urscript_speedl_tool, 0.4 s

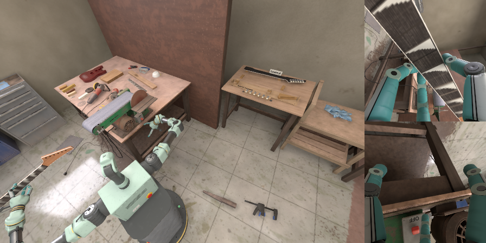R -483 1252 1030, -61 79 10, -71 -49 -51, 142, tips 0 -82 147, 71 41 147, -71 41 147. L -1206 963 359, -50 5 86, -30 -94 -12, 37, tips 0 42 149, 9 -16 148, -10 -15 148. Base. Camera 2022, -8 75 66, 99 11 0

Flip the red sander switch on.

speedl(in_tool([-0.091, 0.028, 0.054, -0.02, -0.02, 0.04]), a=5) # right
rq_move(0) # right
set_thumb([0.000, 0.000, 0.000]) # right
set_index([0.000, 0.000, 0.000]) # right
set_middle([0.000, 0.000, 0.000]) # right
speedl(in_tool([-0.069, -0.045, 0.079, -0.43, 0.27, -0.45]), a=5) # left
rq_move(215) # left
set_thumb([0.000, 0.000, 0.000]) # left
set_index([0.000, 0.000, 0.000]) # left
set_middle([0.000, 0.000, 0.000]) # left
set_base([0.000, 0.000, 0.000])
